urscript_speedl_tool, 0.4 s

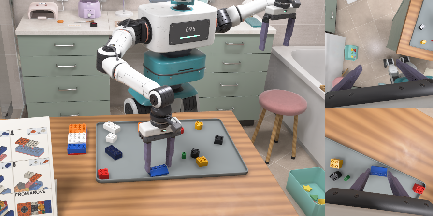R 24 801 1074, 0 100 0, -91 0 -43, 66. L 501 541 1601, 0 100 0, -87 0 -49, 128. Base. Camera 838, 2 48 88, 100 -5 0

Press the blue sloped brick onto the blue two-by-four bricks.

speedl(in_tool([0.000, 0.000, 0.001, 0.01, 0.00, 0.00]), a=5) # right
rq_move(204) # right
speedl(in_tool([0.000, 0.000, 0.000, 0.00, 0.00, 0.00]), a=5) # left
rq_move(0) # left
set_base([0.000, 0.000, 0.000])
